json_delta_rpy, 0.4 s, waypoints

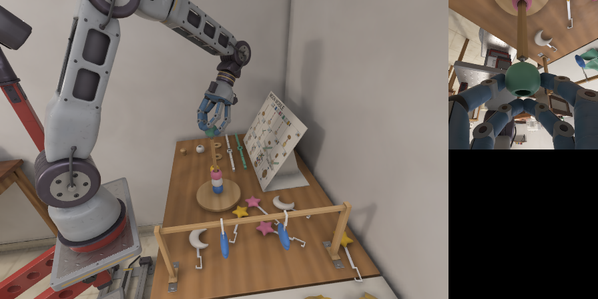R 683 42 1060, -59 -25 -77, 39 -92 0, 35, tips 18 -25 146, 18 25 146, -18 5 146, -18 -5 146. Base. Camera 457 -575 1382, 35 77 -53, 89 -45 -8

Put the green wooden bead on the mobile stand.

{"arm": {"position": {"x": 0.1, "y": 0.0, "z": -92.5}, "rotation": {"roll": 0.4, "pitch": 0.0, "yaw": 0.0}, "grip": 0.16, "thumb": {"thumb_x": 0.0, "thumb_y": 15.9, "thumb_z": -5.0}, "index": {"index_x": 0.0, "index_y": -21.6, "index_z": -8.3}, "middle": {"middle_x": 0.0, "middle_y": -21.9, "middle_z": -12.4}, "ring": {"ring_x": 0.0, "ring_y": 22.0, "ring_z": -12.4}}, "base": {"forward": -0.1, "left": -0.1, "turn_left": 0.0}}
